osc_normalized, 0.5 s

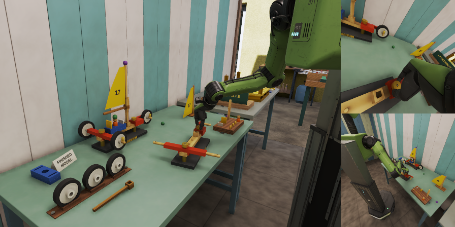R 284 -426 100, -3 2 -100, 24 -97 -2, 11, tips 16 30 124, 15 67 125, 6 44 63, -10 43 56. Base. Camera 514 595 493, -8 -95 -31, -100 7 3

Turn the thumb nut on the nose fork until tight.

[0.000, 0.000, 0.000, 0.000, 0.000, 0.000, 0.68, -0.069, -0.109, 0.027, 0.049, 0.113, 0.028, 0.000, -0.008, 0.026, 0.000, -0.012, 0.027, 0.000, 0.000, 0.000]
